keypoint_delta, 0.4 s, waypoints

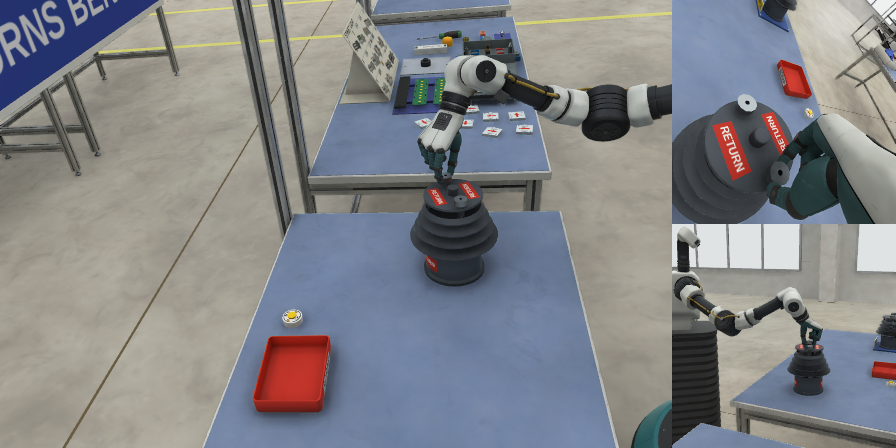R 161 697 1190, 0 100 0, -68 0 -73, 12, tips 15 28 124, 15 65 126, 6 44 63, -10 43 56, -22 42 51. Base. Camera 923, -7 56 83, 99 12 0

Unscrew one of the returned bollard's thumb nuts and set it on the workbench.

R500500501510500496491500503t500496500i500504500m500501500r500500500l500500500 B500500500
